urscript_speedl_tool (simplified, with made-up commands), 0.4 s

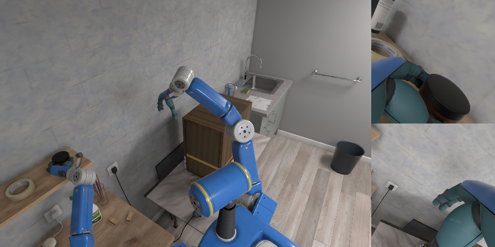R -101 540 883, 0 100 0, -65 0 76, 96, tips 15 -11 123, 21 104 124, 4 106 125. L -618 743 801, -35 25 90, 93 0 36, 64, tips 15 -9 125, 21 -87 125, 4 -88 125. Base. Camera 2174, -2 56 83, 100 3 0

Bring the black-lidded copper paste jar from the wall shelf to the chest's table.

right: speedl(in_tool([-0.058, 0.007, 0.131, -0.01, 0.00, 0.29]), a=5)
right: rq_move(0)
right: set_thumb([0.000, 0.000, 0.000])
right: set_index([0.000, 0.000, 0.000])
right: set_middle([0.000, 0.000, 0.000])
left: speedl(in_tool([-0.014, 0.202, -0.064, -0.35, 0.00, 0.10]), a=5)
left: rq_move(125)
left: set_thumb([0.000, 0.000, 0.000])
left: set_index([0.000, 0.000, 0.000])
left: set_middle([0.000, 0.000, 0.000])
set_base([0.000, 0.000, 0.000])
